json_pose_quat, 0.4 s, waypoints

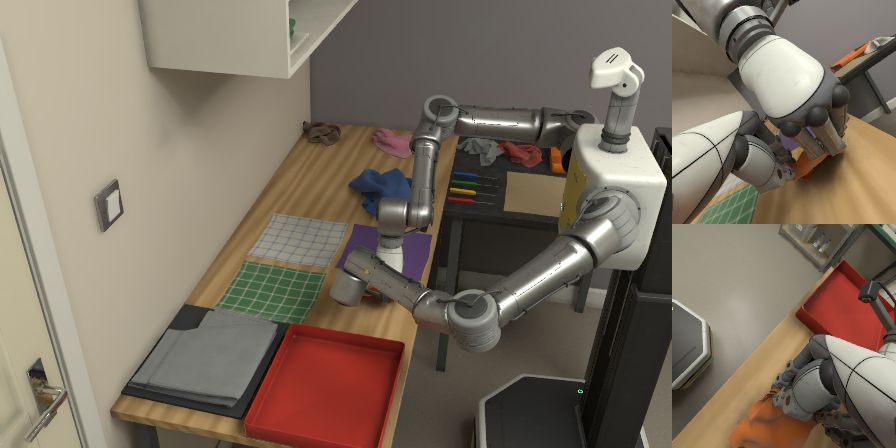R 561 106 70, -1 -42 -91, 0 91 -42, 0, tips 17 38 134, 25 52 135, 6 51 135, -11 52 131. L 645 109 69, 0 -45 -89, 0 89 -45, 0, tips 17 -40 134, 25 -55 136, 7 -54 135, -11 -52 131. Base. Camera 494 1594 1195, 13 -84 -53, -99 -15 0
{"right": {"position": [0.561, 0.106, 0.070], "rotation": [0.002, -0.001, -0.976, 0.217], "gripper": 0.000, "thumb": [0.017, 0.038, 0.134], "index": [0.025, 0.052, 0.135], "middle": [0.006, 0.051, 0.135], "ring": [-0.011, 0.052, 0.131]}, "left": {"position": [0.645, 0.109, 0.069], "rotation": [0.000, 0.001, -0.973, 0.232], "gripper": 0.000, "thumb": [0.017, -0.040, 0.134], "index": [0.025, -0.055, 0.136], "middle": [0.007, -0.054, 0.135], "ring": [-0.011, -0.052, 0.131]}, "base": [0.000, 0.000, 0.000]}

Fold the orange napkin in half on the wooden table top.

{"right": {"position": [0.561, 0.139, 0.045], "rotation": [0.001, -0.001, -0.977, 0.214], "thumb": [0.019, 0.064, 0.123], "index": [0.021, 0.036, 0.128], "middle": [0.006, 0.044, 0.131], "ring": [-0.011, 0.052, 0.132]}, "left": {"position": [0.645, 0.140, 0.045], "rotation": [0.001, 0.001, -0.973, 0.232], "thumb": [0.020, -0.069, 0.121], "index": [0.021, -0.036, 0.127], "middle": [0.006, -0.046, 0.132]}}
